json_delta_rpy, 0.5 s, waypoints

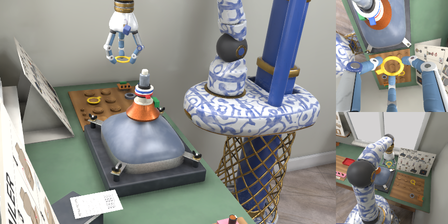R 474 19 289, 0 0 -100, 76 -65 0, 49, tips 0 -32 147, 29 16 147, -28 16 146. Base. Camera 819 1152 711, -37 -81 -46, -92 38 8

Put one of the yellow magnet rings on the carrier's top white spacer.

{"arm": {"position": {"x": -20.7, "y": 108.6, "z": 40.8}, "rotation": {"roll": 0.0, "pitch": 0.4, "yaw": -11.3}, "grip": 0.24, "thumb": {"thumb_x": 0.0, "thumb_y": 4.3, "thumb_z": -1.3}, "index": {"index_x": -5.6, "index_y": -3.4, "index_z": -1.4}, "middle": {"middle_x": 5.0, "middle_y": -2.3, "middle_z": -1.1}}}
